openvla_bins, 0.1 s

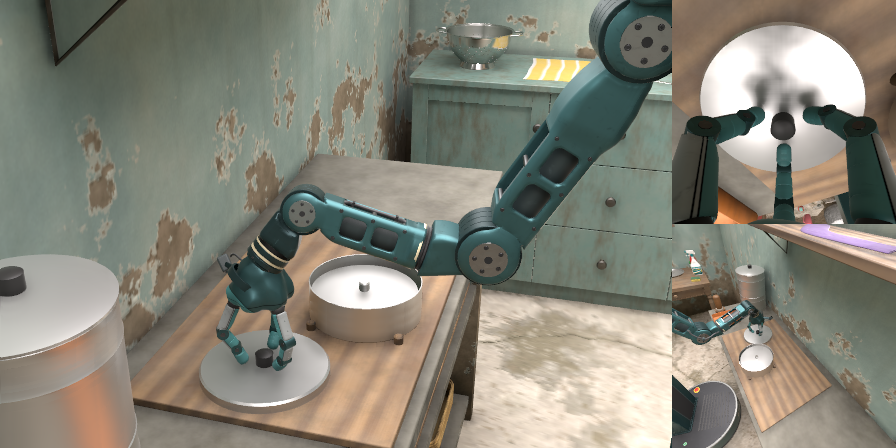R -109 196 1254, 2 91 42, 98 -10 18, 49, tips 0 -33 152, 28 16 152, -28 16 153. Base. Camera 758, -1 -91 -42

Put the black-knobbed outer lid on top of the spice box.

128 128 128 128 128 128 85 128 128 128 128 128 128 128 128 128 128 128 128
